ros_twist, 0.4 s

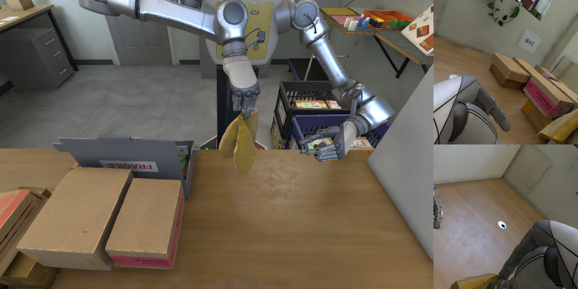R 597 -13 322, 0 0 -100, 96 28 0, 0, tips 17 43 133, 18 58 134, 7 49 68, -11 47 60. L 614 172 216, -14 -89 -43, -99 16 -1, 10, tips 16 -32 134, 16 -69 135, 7 -47 80, -11 -44 72. Base. Camera 1099 -71 682, -72 -3 -69, -3 100 -1

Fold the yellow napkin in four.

right_twist: {linear: {x: 0.005, y: -0.009, z: 0.018}, angular: {x: 0.01, y: 0.01, z: -0.40}}
right_gripper: {position: 0.000}
right_thumb: {thumb_x: 0.000, thumb_y: 0.000, thumb_z: 0.000}
right_index: {index_x: 0.000, index_y: 0.000, index_z: 0.000}
right_middle: {middle_x: 0.000, middle_y: 0.000, middle_z: 0.000}
right_ring: {ring_x: 0.000, ring_y: 0.000, ring_z: 0.000}
left_twist: {linear: {x: 0.001, y: -0.028, z: 0.015}, angular: {x: -0.28, y: 0.07, z: 0.03}}
left_gripper: {position: 0.008}
left_thumb: {thumb_x: 0.000, thumb_y: -0.001, thumb_z: 0.002}
left_index: {index_x: 0.000, index_y: 0.002, index_z: 0.003}
left_middle: {middle_x: 0.000, middle_y: 0.000, middle_z: 0.000}
left_ring: {ring_x: 0.000, ring_y: 0.001, ring_z: 0.001}
cmd_vel: {linear: {x: 0.000, y: 0.000}, angular: {z: 0.000}}
